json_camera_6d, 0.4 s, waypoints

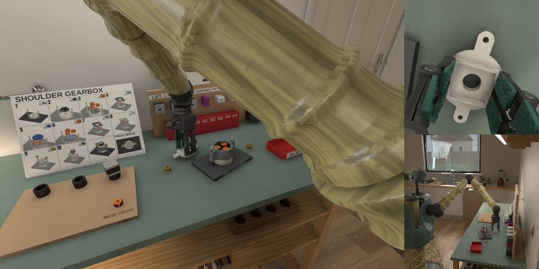R -66 50 781, 3 89 46, -62 -34 70, 48. Camera 1263, -3 -88 -47
{"arm": {"position": [-0.066, 0.050, 0.781], "rotation": [-0.780, 0.313, -0.542, -0.624, -0.342, 0.702], "gripper": 0.048}}

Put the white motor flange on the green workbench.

{"arm": {"position": [-0.065, 0.060, 0.785], "rotation": [-0.780, 0.313, -0.542, -0.625, -0.343, 0.701], "gripper": 0.062}}
